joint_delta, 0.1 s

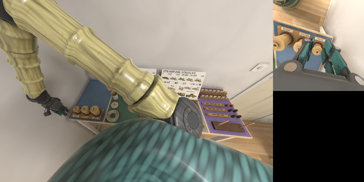R joints 124 -11 22 96 -25 -32 -80, 725 64 194, 0 0 -100, 83 55 0, 29. Torso joints 809. Base. Camera 97 -58 850, 38 -47 -79, -78 -63 0

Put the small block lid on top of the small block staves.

done
